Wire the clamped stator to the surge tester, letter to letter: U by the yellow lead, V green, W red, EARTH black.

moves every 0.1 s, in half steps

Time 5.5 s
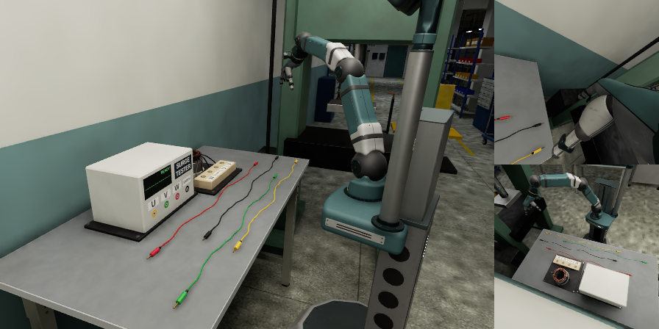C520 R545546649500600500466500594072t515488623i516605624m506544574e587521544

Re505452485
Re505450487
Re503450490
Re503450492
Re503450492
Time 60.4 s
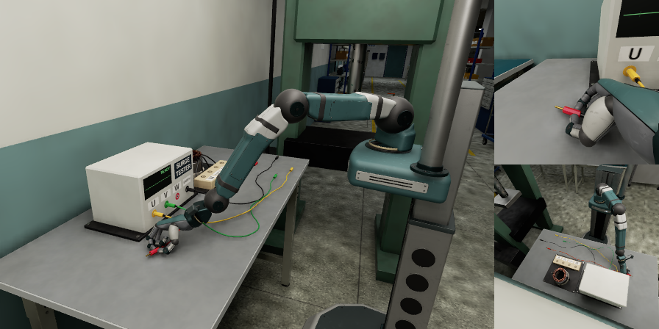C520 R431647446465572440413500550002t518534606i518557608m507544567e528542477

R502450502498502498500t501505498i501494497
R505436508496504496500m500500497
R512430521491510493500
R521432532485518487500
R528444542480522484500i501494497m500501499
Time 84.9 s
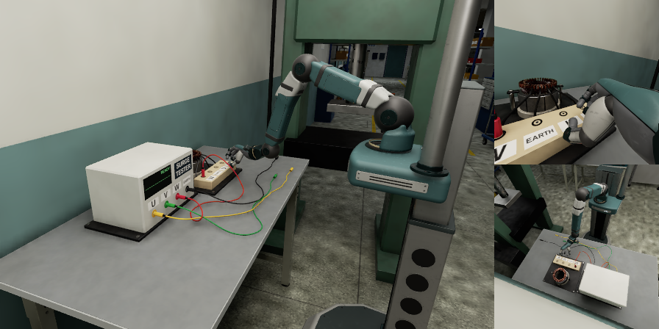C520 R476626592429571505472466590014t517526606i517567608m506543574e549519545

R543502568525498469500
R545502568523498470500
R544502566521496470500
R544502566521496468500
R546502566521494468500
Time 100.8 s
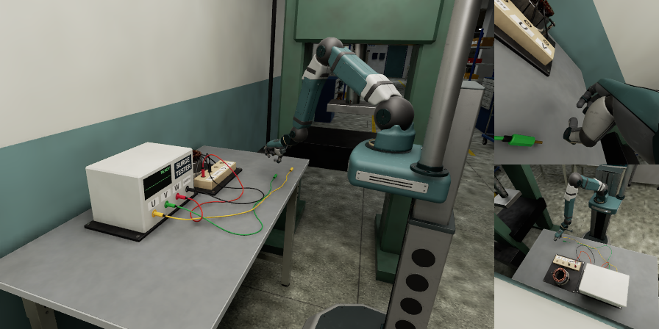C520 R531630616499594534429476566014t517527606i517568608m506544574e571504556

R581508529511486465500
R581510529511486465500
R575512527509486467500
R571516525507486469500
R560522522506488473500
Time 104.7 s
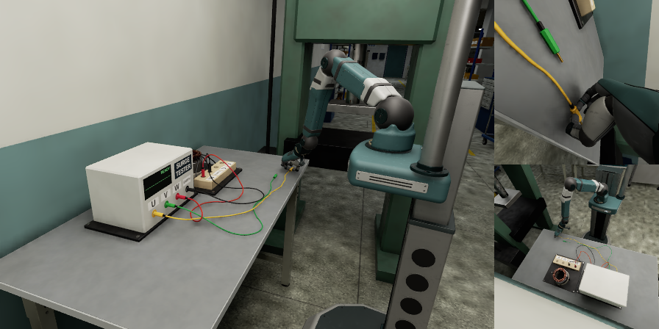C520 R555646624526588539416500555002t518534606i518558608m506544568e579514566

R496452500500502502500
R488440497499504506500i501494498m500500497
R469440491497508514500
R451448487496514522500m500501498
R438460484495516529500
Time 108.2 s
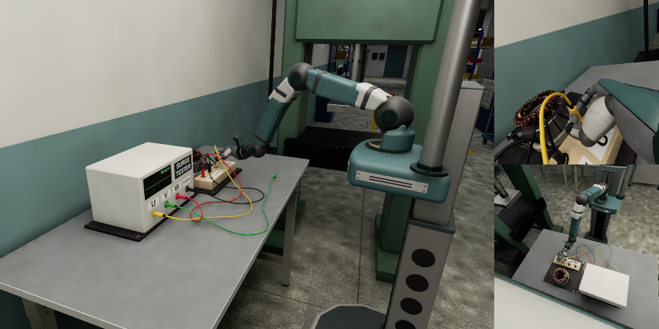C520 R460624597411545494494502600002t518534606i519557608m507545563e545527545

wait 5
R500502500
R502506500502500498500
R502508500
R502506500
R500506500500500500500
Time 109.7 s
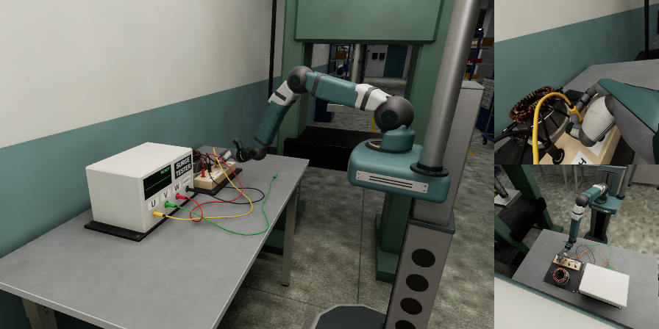C520 R460627597411546494494502600002t518534606i519557608m507545563e545530545

R500510500
Ri501494497
Rt500505498i501493496
Rt500507497i501492495
Rt500508497i502491495
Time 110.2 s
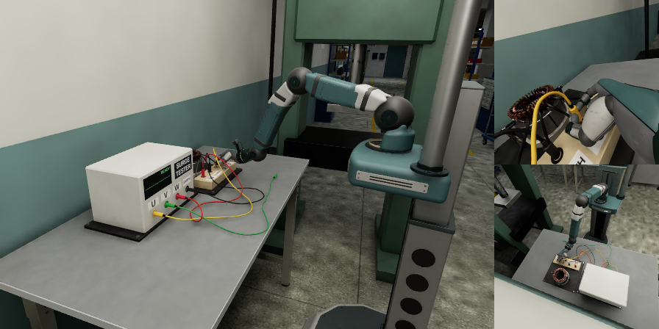C520 R460629597411546494494501600002t519534606i518557608m507545563e545530546

Rt500509496i502490494
R500506500t501513494i503486491m500500501
R500510500502500500500t502518490i504482487
R502516498506498499500t501519490
R502522498510498501500
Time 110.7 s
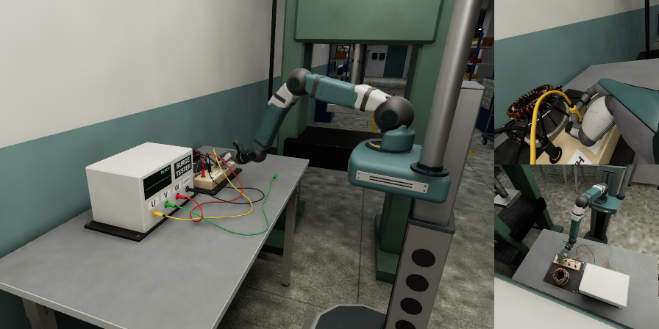C520 R460629597411546494494500600001t519534606i519557608m507545563e544532546

R502526498510496501500i504481487m500500499
R502530496508498499500
R502532496504498498500
Rt500518489i504482488
hold
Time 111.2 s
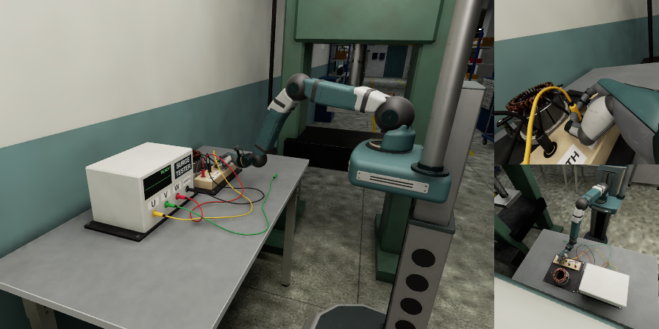C520 R460632597411545496492492599001t521535606i519557607m507545563e544536546

R502522498
hold
R502520498t499516491i503484490
R502512498t499507497i501493497
R502502498t500499500i500501500
R500498498t499497500i499503500
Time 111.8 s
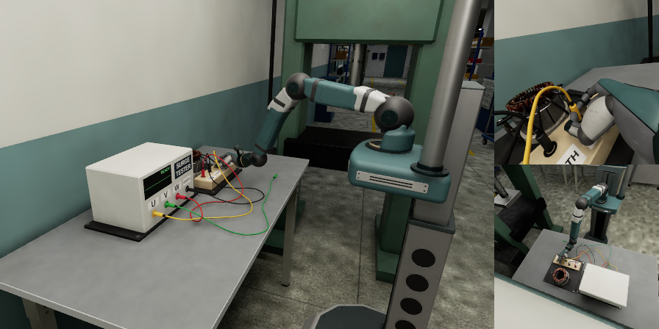C520 R460632597411546496492493599001t521535605i518558608m507545563e544535546

Rt500495501i500504500
Rt498491501i499509499m500499504
Rt498493501m500499506
Rt497496500i499505500m500501507
R502498500m500500506
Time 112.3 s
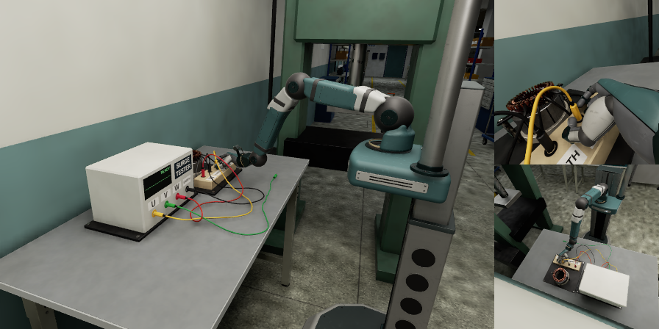C520 R460632597411546496492493599014t519526606i517568607m507544569e544535546

R512494501m500500506
R524488502500502500500
R542482502502504498500
R555474505504504496500
R557472507511502487500
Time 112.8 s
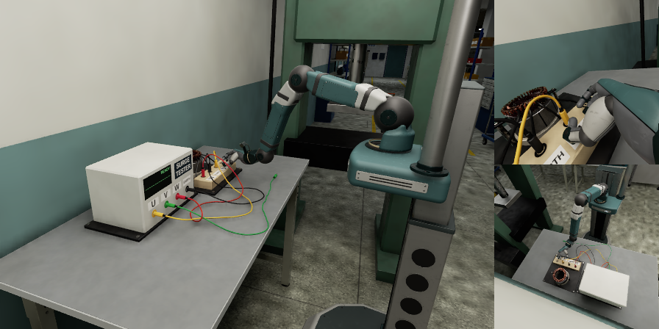C520 R470628598412548499494492599014t518527606i517568608m507544574e547529547

R549476511516496478500
R537486513519494472500
R527492513521490470500
R523498512521488470500
R521500514521488470500
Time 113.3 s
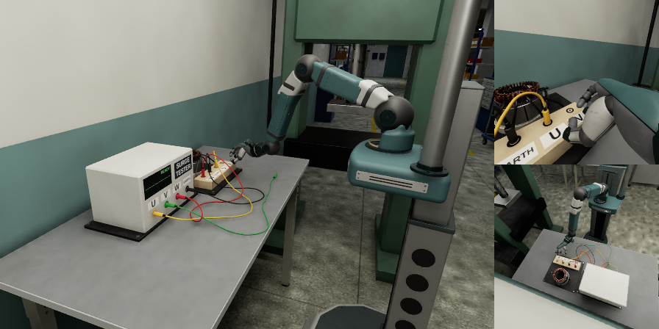C520 R479626601427568504483476596014t518527606i517568608m507544574e551519548

R521502512519488470500
R523502510519486470500
R525502508519486470500
R529502509519486470500
R531504509517486470500
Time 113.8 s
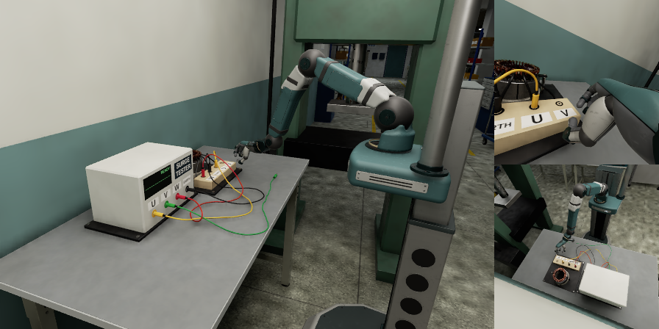C520 R485627603444583509466468589014t518527606i517568608m507544574e555515549

R533502507517486470500
R535504505517484468500
R539504504517484468500
R541504504517484470500
R542504502517484470500
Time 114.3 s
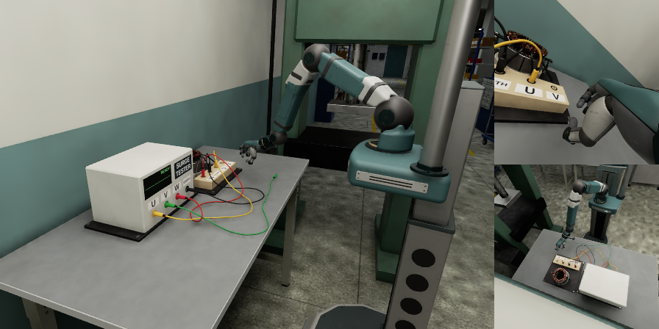C520 R496628605468593518444466576014t518527606i517568608m507544574e558510550

R544504500515482470500
R548504499515482470500
R552506501515482468500
R554506501515482468500
R556506499513482471500
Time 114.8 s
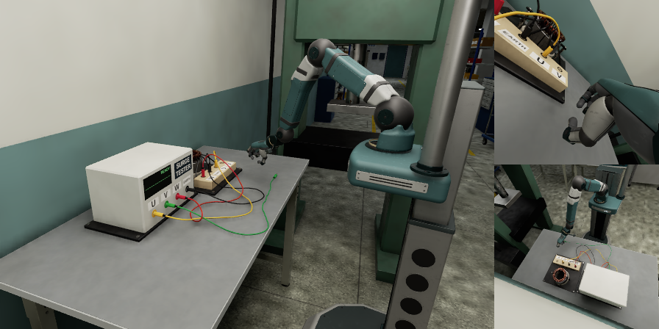C520 R510630606490596528425475561014t518527606i517568608m507544574e562506550

R558506497513482471500
R562508496513482471500
R564510496511480469500
R562514494511482471500
R558516495510482473500
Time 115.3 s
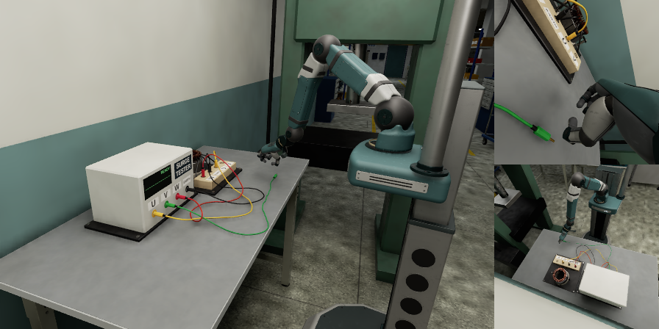C520 R526632604509592538411490545014t518527606i517568608m507544574e567503551

R552522493508484477500
R541526492506486479500
R529530491505490485500
R515530493503494492500
R506522495
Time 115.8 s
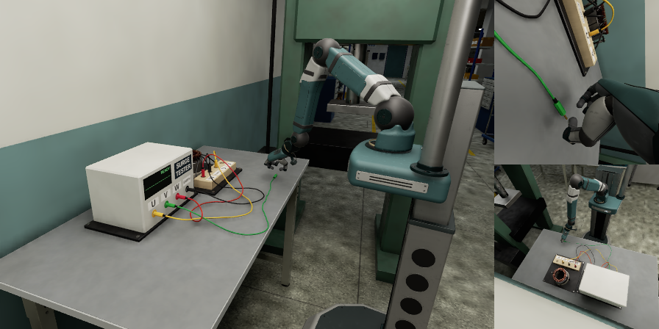C520 R534639603517588544407500536014t518527606i517568608m507544574e568505554

R502508498500498498500
R500500500
R500500500500500500500
hold
hold
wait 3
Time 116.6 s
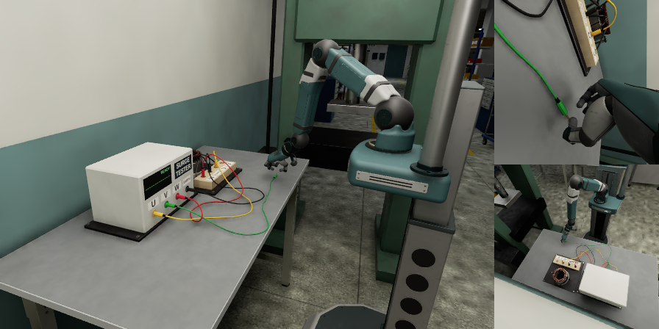C520 R534640603517588544407500536014t518527606i517568608m507544574e567506554

R498504496
R495510490500498500500
R491518487500496500500
R491524487
R493526491500498500500
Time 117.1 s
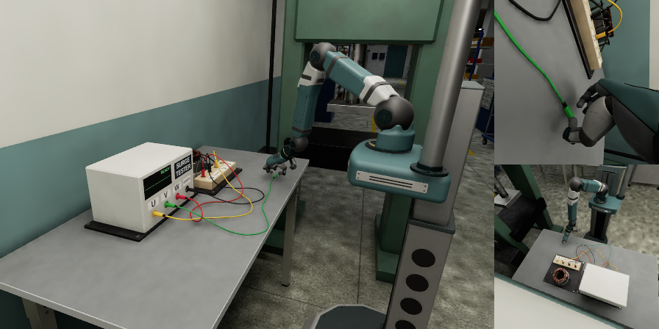C520 R533644600516588544406500534014t518527606i517568608m507544574e565509555

R497526494t500505500i501495500
R498520498
R500514500i501495500
Ri500495500
Ri500495500
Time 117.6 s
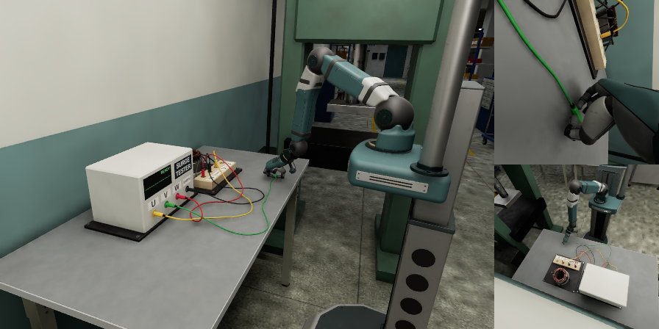C520 R532647600516588544406500534006t518532606i518561607m507544574e564513556

Rt500501500
R500502500t500503500i501496500
Rt500504500i501496500
Rt499500500i500500501
Rt500503498i500497498m500500499
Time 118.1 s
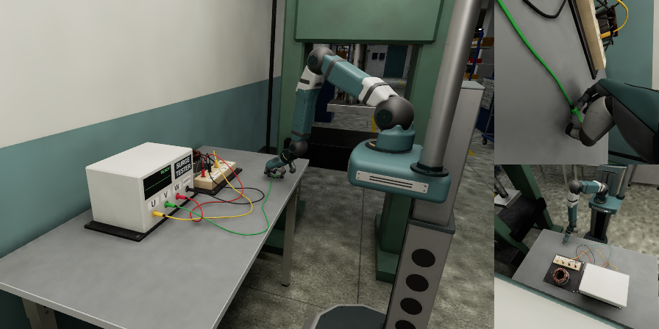C520 R532647600516588544406500534003t517533607i519558608m507544574e564513556

Rt501507496i501494496m500500497
Rt502510495i502491495
Rm500500497
Rt501510495i502490495m500500497
Rm500500497
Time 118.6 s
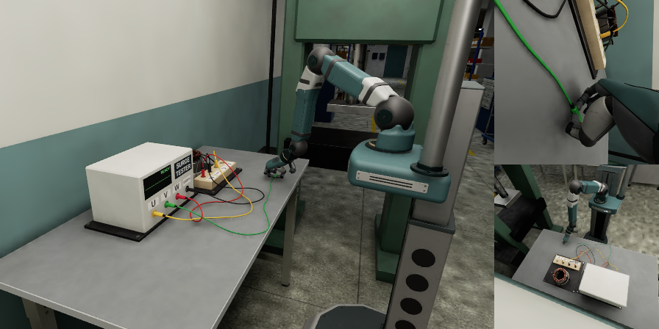C520 R532647600516588544406500534002t518534606i520557607m507544570e564513556

R500494498m500500497
R502482498
R498462502500500502500t501508496i500492496m500500497
R494442503498502504500t500505498i499495498m500500497
R484434503495508511500t500504498m500500497
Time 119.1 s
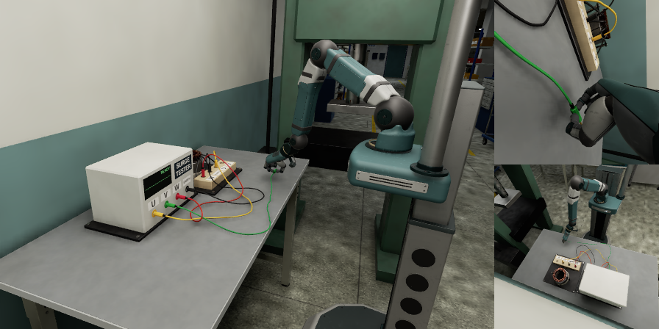C520 R531638600515589543406498535002t518534606i519558608m507544565e566507553

R471442507492516519500m500501497
R461456510488522525500t501504498
R455468512488524527500
R453478512487524529500
R453482510487524529500
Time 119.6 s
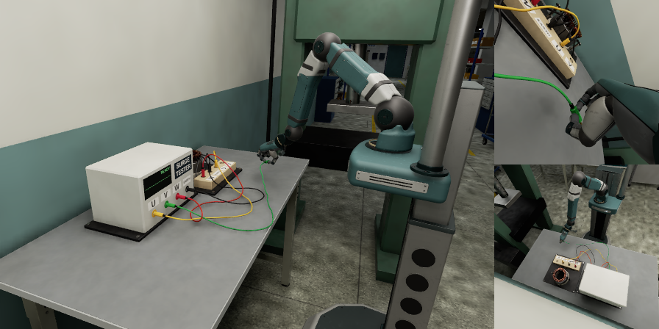C520 R520629602501595532417483553002t518534606i518557608m507545563e566501549

R455484510487522529500
R455484510487522529500
R455486510485522530500
R455488510485522532500
R457488508485520532500
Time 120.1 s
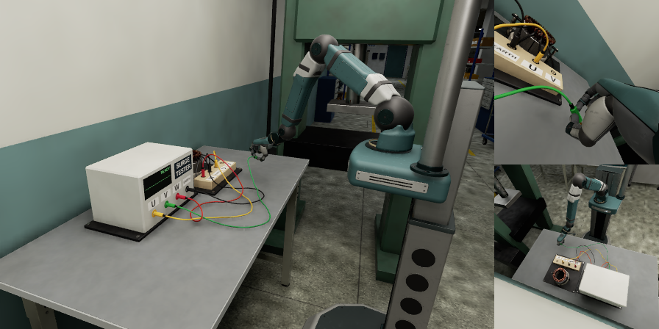C520 R508626604481596521436472571002t518534606i518557608m507545563e564503549

R457488508485520532500
R455486510485520532500
R455488510483520530500
R457488510483518530500
R457488510483518530500
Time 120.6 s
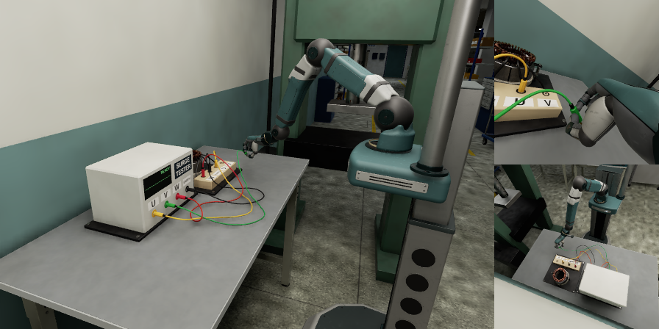C520 R496622607459590512457469585002t518534606i518557608m507545563e561506549

R457488510483518532500
R457488510483518532500
R457488508481516532500i501495497
R457488508481516532500t500504498
R457490510481516532500
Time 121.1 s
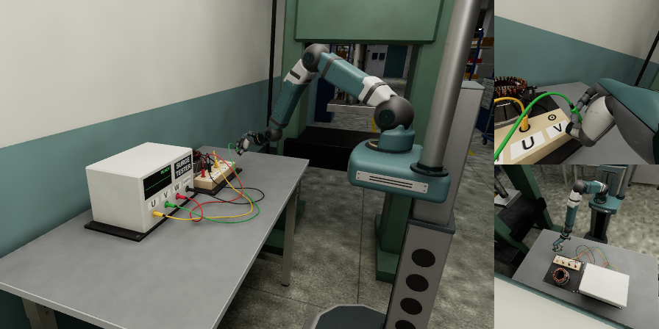C520 R484619609437577506479475595002t518534606i518557608m507545563e557510549

R457492510481514532500
R457494510481514530500
R457494508479514530500
R459500508479514530500
R461504510481512530500
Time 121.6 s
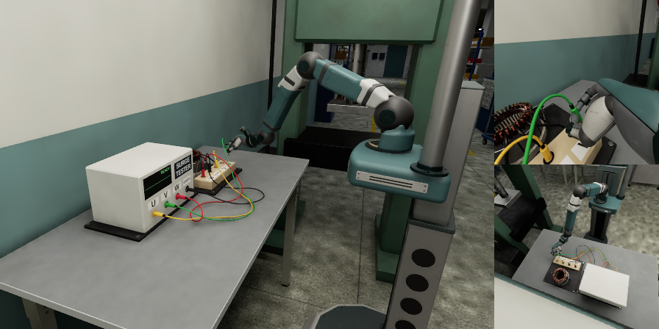C520 R472617611419558502496490599002t518534606i518557608m507545563e553517549

R465514509484510526500
R471522507486508521500
R478530504489506515500
R488532503493504511500
R496526502
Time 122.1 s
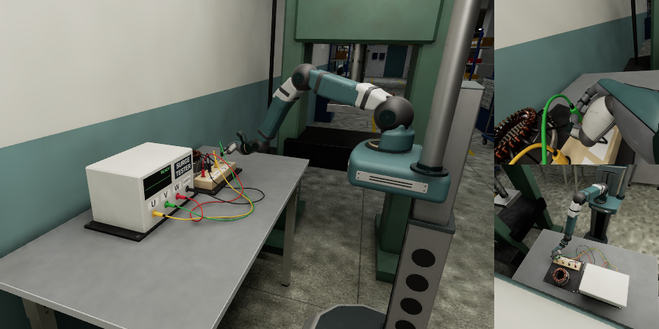C520 R466623612411546502502500600002t518534606i518557608m507545563e550527550

hold
R500502500
hold
hold
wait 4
R500504500
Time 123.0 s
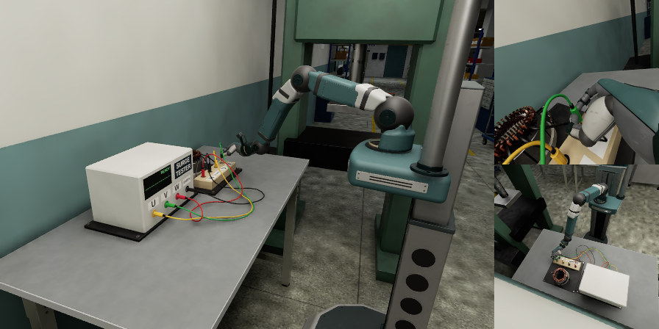C520 R466624612411546502502500600002t518534606i518557608m507545563e549529551

R500506500
R500508500
R500508500
R500508500
R500508500
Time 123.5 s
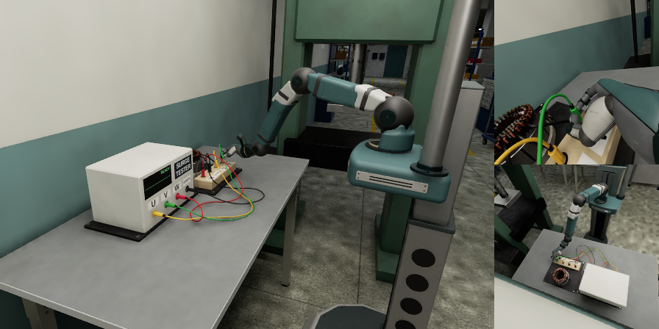C520 R466626612411546502502500600002t518534606i518557608m507545563e549531551

R500508500
R500508500
R500512500
R500514500
R502512500
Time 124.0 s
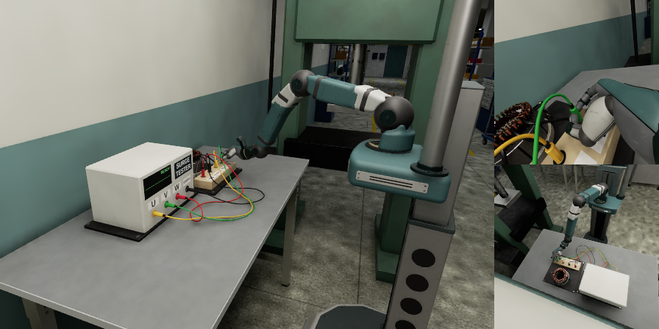C520 R466628612411546502502500600002t518534606i518557607m507545563e549533551

Ri501494497
Rt500506498i502493496
Rt500507497i502492495
Rt500510496i502490494
R500510498502500500500t500516492i502485490m500500501
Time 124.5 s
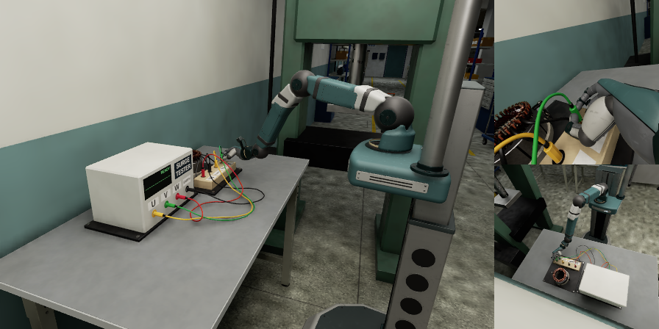C520 R466628612411546502502500600002t519534606i520557607m507545563e549533551

R500514498504498500500t501518490i503483488
R500522498506498499500t501519490i503482488
R500526498510498499500
R502530496508498499500m500500499
R502536496506498497500
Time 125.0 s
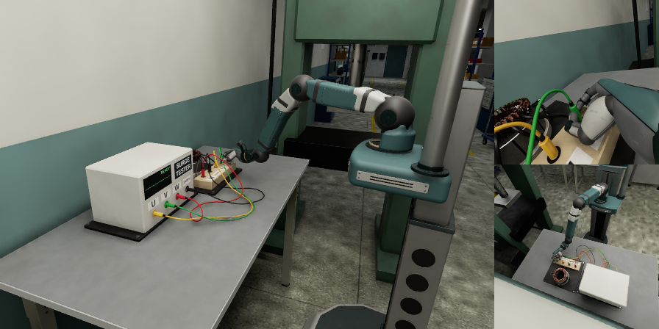C520 R466631612411545503500493600000t522536606i519558607m507545563e548537552

R502534496
hold
hold
hold
R500512496t499513493i503487493
R500504496t500504498i501496498
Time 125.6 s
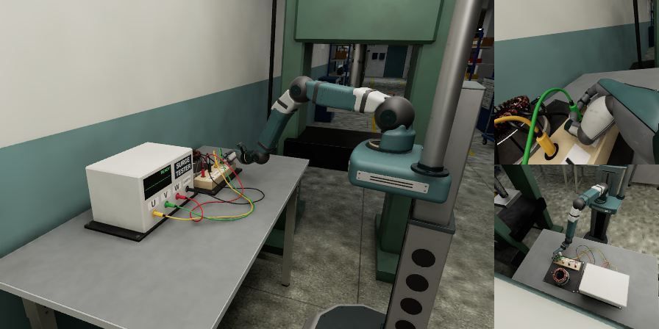C520 R466632612411546504500492600001t522536606i518558608m507545563e548539552

R500502496t500499500i500501500
R500502498t500496500i500503500
Rt500494501i500506500m500500501
Rt497492501i499506500m500499505
Rt497496501m500498507
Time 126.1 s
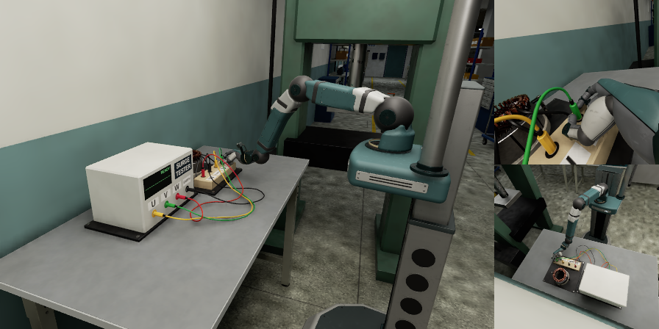C520 R466633612411546503500492600010t520529606i518564608m507544565e548538552

R502498500t497499500m500498508
R512494499m500500506
R524488500500502500500t499500500m500501504
R538480498500504500500i500499500m500501503
R548470495500504500500
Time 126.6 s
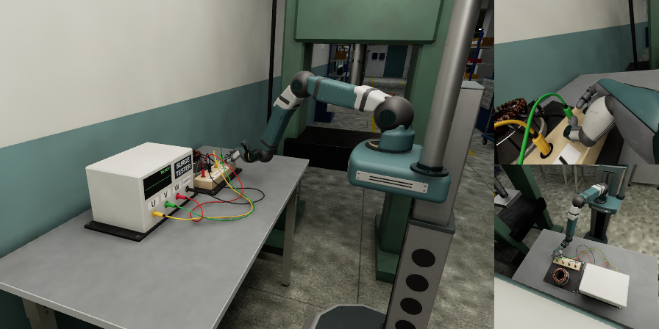C520 R470630612411546505501492600011t518529606i517566608m507544573e549534552

R550450495500506500500t499500500
R548432495t498494500i499506500
R537416492500504500500t497488501i498512500
R527412489t499490501i499511500
R523420484t499493500
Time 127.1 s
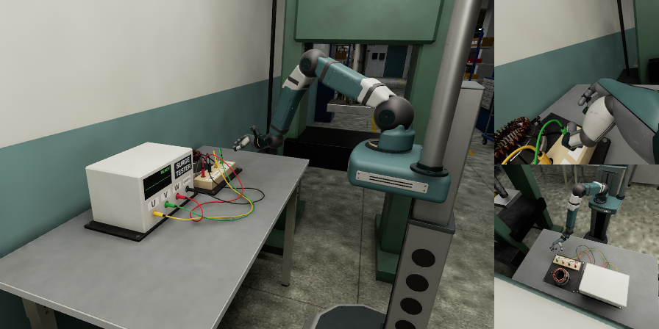C520 R481613610412546508505492600025t516520607i516575608m507544574e556515550

R524434480
R520446482t500499500
R513456487
R505476493
hold
